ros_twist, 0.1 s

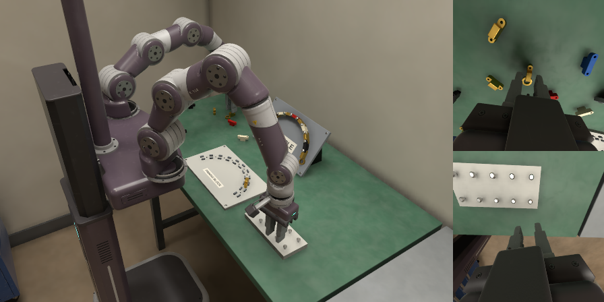R 249 -480 953, 0 0 -100, 22 -97 0, 26. L 565 256 892, 0 0 -100, 16 -99 0, 26. Base. Camera -244 -1032 1753, 42 69 -59, 86 -52 1

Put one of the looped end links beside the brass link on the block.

right_twist: {linear: {x: 0.000, y: 0.000, z: 0.000}, angular: {x: 0.00, y: 0.00, z: 0.00}}
right_gripper: {position: 0.026}
left_twist: {linear: {x: -0.001, y: -0.002, z: -0.057}, angular: {x: 0.00, y: 0.00, z: 0.00}}
left_gripper: {position: 0.026}
cmd_vel: {linear: {x: 0.000, y: 0.000}, angular: {z: 0.00}}
